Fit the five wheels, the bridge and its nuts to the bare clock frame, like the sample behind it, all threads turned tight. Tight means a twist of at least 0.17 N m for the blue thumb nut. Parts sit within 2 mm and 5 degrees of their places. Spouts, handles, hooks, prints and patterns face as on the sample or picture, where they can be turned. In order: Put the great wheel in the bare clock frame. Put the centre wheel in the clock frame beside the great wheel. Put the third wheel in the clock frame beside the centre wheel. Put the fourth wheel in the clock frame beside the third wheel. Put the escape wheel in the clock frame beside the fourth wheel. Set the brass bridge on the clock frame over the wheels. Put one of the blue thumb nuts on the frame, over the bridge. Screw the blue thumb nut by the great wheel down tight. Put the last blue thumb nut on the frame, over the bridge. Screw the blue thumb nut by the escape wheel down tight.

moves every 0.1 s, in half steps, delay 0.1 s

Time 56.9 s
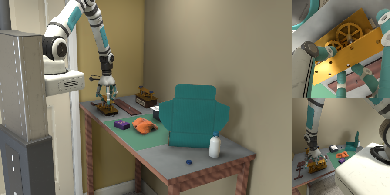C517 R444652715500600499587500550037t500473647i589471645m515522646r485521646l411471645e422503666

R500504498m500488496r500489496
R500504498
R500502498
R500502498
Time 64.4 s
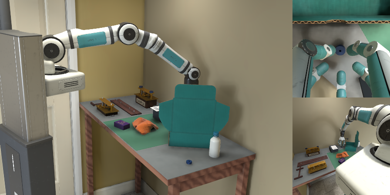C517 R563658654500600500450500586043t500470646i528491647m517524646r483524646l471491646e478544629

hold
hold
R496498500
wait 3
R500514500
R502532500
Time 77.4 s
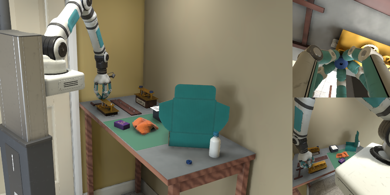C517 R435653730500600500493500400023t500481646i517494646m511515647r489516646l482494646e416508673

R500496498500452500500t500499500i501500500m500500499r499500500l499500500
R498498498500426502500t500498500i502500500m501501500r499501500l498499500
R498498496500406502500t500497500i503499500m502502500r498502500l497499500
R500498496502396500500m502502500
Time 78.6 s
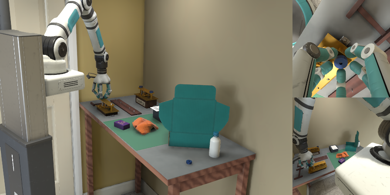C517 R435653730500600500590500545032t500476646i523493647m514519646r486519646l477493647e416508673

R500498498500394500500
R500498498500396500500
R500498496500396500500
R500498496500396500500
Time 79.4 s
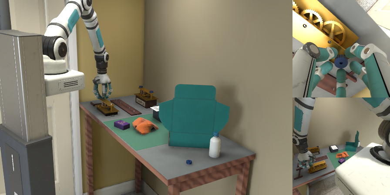C517 R435653730500600500454500589032t500476646i523493647m514519646r486519646l477493647e416508673

R500498498500394500500
R500498496500394500500
R500498496500396500500
R500496498500396500500
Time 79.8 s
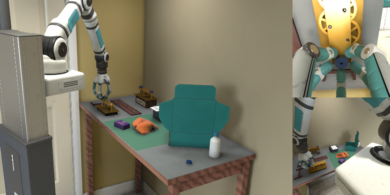C517 R435653730500600500405500530032t500476646i523493647m514519646r486519646l477493647e416508673

R500496498500394500500
R500498498502394500500
R500498498502396500500
R500498496500396500500
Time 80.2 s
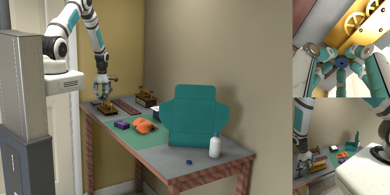C517 R435653730500600500412500453032t500476646i523493647m514519646r486519646l477493647e416508673

R500498496500410500500
R500498498500430500500
R500498498500458500500
hold
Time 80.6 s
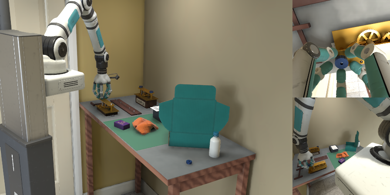C517 R435653730500600500447500415032t500476646i523493647m514519646r486519646l477493647e416508673

hold
Ri499500500l501500500
Rt500503500i496501500m497497500r502497500l504501500
R500498498500502500500t500504500i495502500r503497500l505501500
R500498498500506500500t500504501i495502500m497496500r503497500l505501500
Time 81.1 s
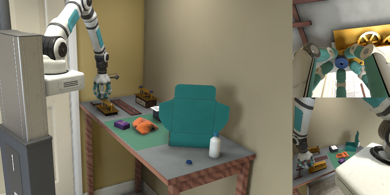C517 R435653730500600500448500415027t500479646i520494647m513517647r487518646l479494647e416508673

R500498496500524500500t500504501i495502500m497496500r503496500l505501500
R500498496502548500500t500504500i494502500m497496500l505502500
R500498498502574500500t500505500i499500500m500501500r503496501l501500500
R500498498500594500500t500502499i496501498m497497498r501498499l503501498
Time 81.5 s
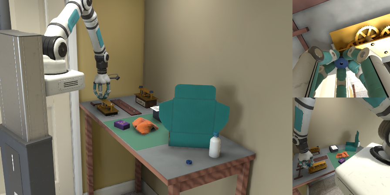C517 R435653730500600500422500437021t500482647i517495648m512515648r489515647l482494648e416508673

R498500498500604500500t500505497i491503495m494493495r504494496l508502495
R498500498500606500500t500508495i487504492m491488493r507490492l512504493
R500498498500604500500t500509495i486505492m491489493r507489493l512504494
R500498498500604500500l511505494
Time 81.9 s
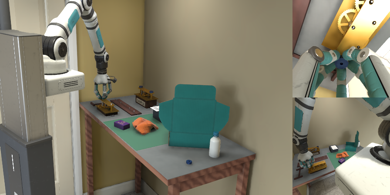C517 R435653730500600500401500511019t500483646i516495647m511514647r490514646l484494646e416508673

R500496498500606500500r506490494
R500496498500606500500
R500496498500606500500
R500496498500604500500
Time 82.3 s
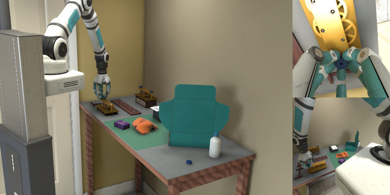C517 R435653730500600500438500578019t500483646i516495647m511514647r490514646l484494646e416508673

R500496500500604500500
R500496500500606500500
R500496500502606498500
R500496500502604498500
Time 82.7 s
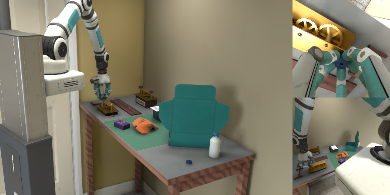C517 R435653730500600500512500599019t500483646i516495647m511514646r490514646l484494646e416508673

R500496500500604500500
R500496500500606500500
R500496498502606500500
R500496498502606500500
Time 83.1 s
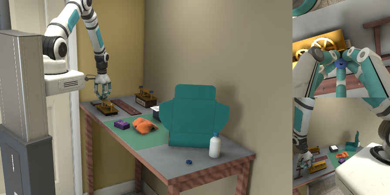C517 R435653730500600500579500561019t500483646i516495647m511514646r490514646l484494646e416508673

R500496498500606500500
R500496498500604500500
R500496498500604500500r508491494l511506494
R500496498500606500500
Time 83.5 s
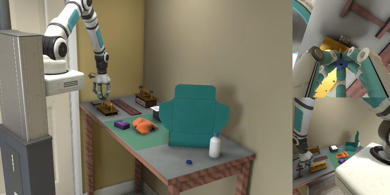C517 R435653730500600499599500487019t500483646i516495647m511514646r490514646l484494646e416508673

R500496498500606498500
R500496498502604498500
R500496498502604500500
R500496498500606500500m491490493r508489493
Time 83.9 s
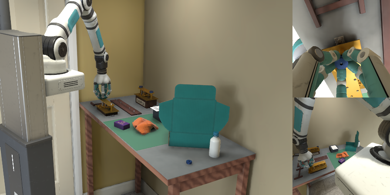C517 R435653730500600500561500420019t500483646i516495647m511514647r490515647l484495647e416508673

R500496498500604500500
R500496498500590500500
R500496498500570500500
R500496498500542500500
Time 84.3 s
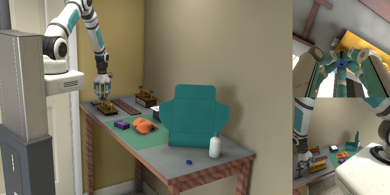C517 R435653730500600499498499400019t500483646i516495647m511514647r490515646l484495646e416508673

hold
hold
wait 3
R498494498
hold
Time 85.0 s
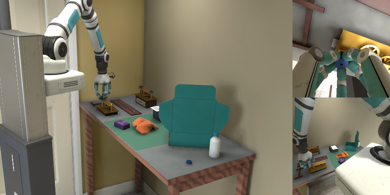C517 R435653730500600499492499400020t500483646i516495647m511515647r490515647l484495647e416508673

hold
Rt500505498i492503496m493494496r505493496l507504497
Rt500501499i498501499m498498499r501498499l502501499
Rt500499500i501500500m501500500r500501500l499500500
R500494498502494500500
R500496498502476500500t500499499i500500499m500500499r499500499
R500496496500452500500t500499499i500499499m500500499r499500499l499500499
R500498496500426500500t500496500i503498499m501503499r498503499l496499499
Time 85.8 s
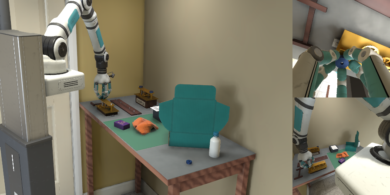C517 R435653730500600500504500400023t500482646i518495647m513516647r489516647l482494647e416508673

R500498498500406500500t500495501i506497500m502504500r497504500l494498500
R500498496500396500500i505498500
R500498496500394500500t500497500i503499500l497499500
R500498496500396500500r499500500
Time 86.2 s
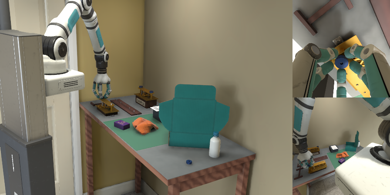C517 R435653730500600500568500427032t500477647i523493647m515519647r486520646l477493647e416508673

R500498498500396500500t500499500
R500498498500396500500
R500498498500394500500
R500498496500394500500
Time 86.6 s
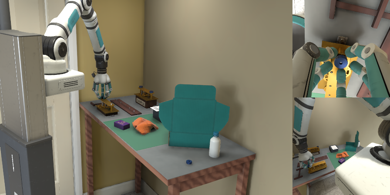C517 R435653730500600500600500497033t500476646i523493647m515520647r486520646l477493646e416508673

R500498496500396500500
R500498498500396500500
R500498498500394502500
R500498498500394502500
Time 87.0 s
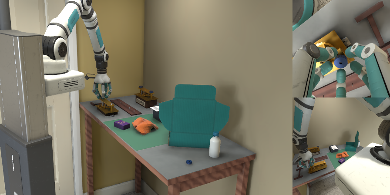C517 R435653730500600500572500569033t500476646i523493647m515520647r485520646l477493646e416508673

R500498498500396500500
R500498498500396500500
R500498498500394500500
R500496496500394500500
